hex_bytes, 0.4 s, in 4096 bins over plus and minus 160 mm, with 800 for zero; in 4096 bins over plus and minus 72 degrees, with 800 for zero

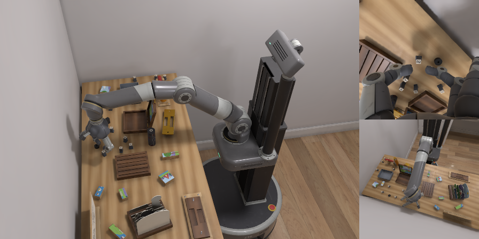R -365 1367 1185, 0 100 0, -72 0 69, 28, tips 0 -27 158, 30 125 157, 0 24 160, -30 125 157. Base. Camera 1433, 1 71 71, 100 -1 0

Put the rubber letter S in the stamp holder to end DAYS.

7F87F798C800800800DE78008347F38007F580F8007BE7ED8007E9812800800800
